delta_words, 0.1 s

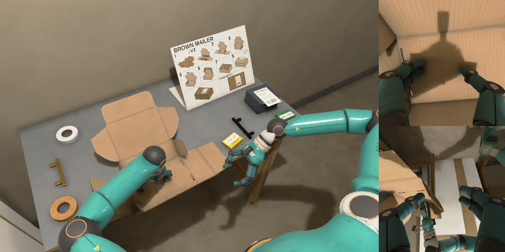R 165 860 553, -60 74 -30, 43 -3 -90, 66, tips 0 -42 142, 12 41 143, -12 41 143. L -126 910 546, -11 97 20, 93 3 37, 73, tips 0 44 145, 12 -44 147, -12 -48 145. Base. Camera 930, 1 74 68, 100 -1 0

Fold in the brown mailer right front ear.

R left 2 down 12 near 40 tipnear 1 ccw 1 tipright 1 close 1t500500500i500501500m500499501 L left 1 down 16 near 3 tipnear 1 tipleft 1 open 1t500502501i500499500m500503501
